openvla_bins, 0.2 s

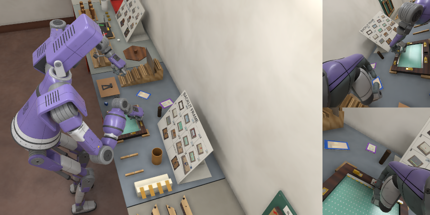R -155 69 1778, -12 60 79, 95 -17 28, 0, tips 17 36 106, 19 54 108, 7 43 68, -10 42 60. L -257 -198 1814, 3 70 71, -89 -30 33, 5, tips 17 -32 106, 18 -61 108, 7 -43 74, -10 -40 66. Base. Camera 1388, 4 -68 -73

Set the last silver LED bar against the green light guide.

130 131 133 137 127 131 0 128 128 128 128 128 128 128 128 128 128 128 128 128 128 128 128 128 128 13 128 128 128 128 128 128 128 128 128 128 128 128 128 128 128
